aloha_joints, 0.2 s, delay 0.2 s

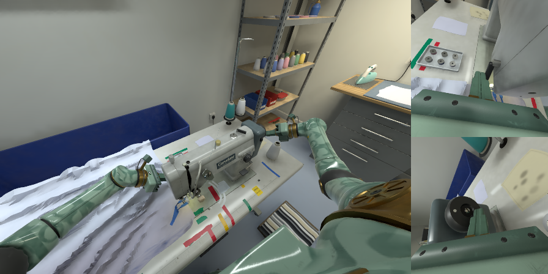R joints 19 44 28 55 117 -96 3, 481 -568 186, 71 50 -50, -1 -70 -72, 0. L joints 60 12 -83 56 -74 46 94, 515 -69 105, 2 -81 -58, -100 -6 4, 0. Torso joints 389. Base. Head -28 42. Camera 125 -40 672, 66 -35 -67, -47 -88 0
[1.049, 0.210, -1.453, 0.979, -1.285, 0.810, 1.643, 0.00, 0.328, 0.762, 0.489, 0.968, 2.041, -1.675, 0.051, 0.00, 0.389, 0.000, 0.000, 0.000, -0.487, 0.732]

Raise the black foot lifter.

[1.090, 0.302, -1.472, 1.128, -1.301, 0.808, 1.734, 0.05, 0.323, 0.759, 0.482, 0.972, 2.043, -1.686, 0.055, 0.00, 0.389, 0.000, 0.000, 0.000, -0.486, 0.732]
